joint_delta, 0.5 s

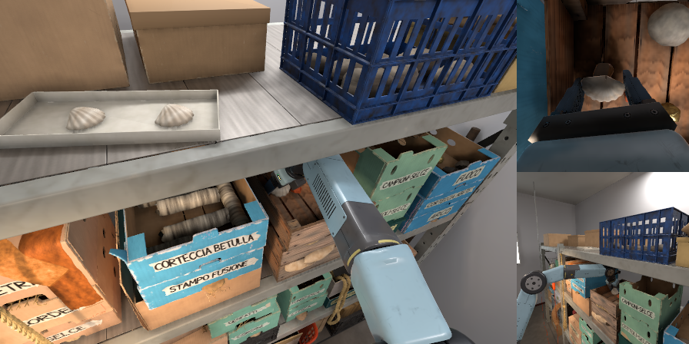R joints -59 19 -30 77 24 61 149, 724 477 1275, 27 40 -87, 83 -56 0, 70. Camera 143 339 1836, 71 25 -66, 37 -93 4

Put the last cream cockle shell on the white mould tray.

R501380534663579300377496
